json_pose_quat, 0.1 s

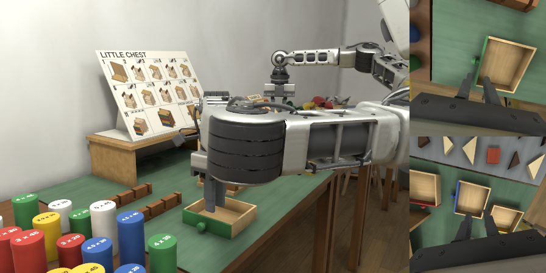R 531 -345 160, 0 0 -100, -90 -43 0, 26. L 378 274 74, 0 0 -100, 2 -100 0, 26. Base. Camera -13 825 383, 59 -77 -23, -80 -60 0
{"right": {"position": [0.531, -0.345, 0.160], "rotation": [0.001, 0.846, -0.533, -0.002], "gripper": 0.026}, "left": {"position": [0.378, 0.274, 0.074], "rotation": [0.001, -1.000, -0.009, 0.000], "gripper": 0.026}, "base": [0.000, 0.000, 0.000]}

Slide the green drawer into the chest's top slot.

{"right": {"position": [0.570, -0.354, 0.117], "rotation": [0.000, 0.777, -0.629, -0.002]}, "left": {"position": [0.378, 0.274, 0.073], "rotation": [0.000, -1.000, -0.009, 0.000]}}
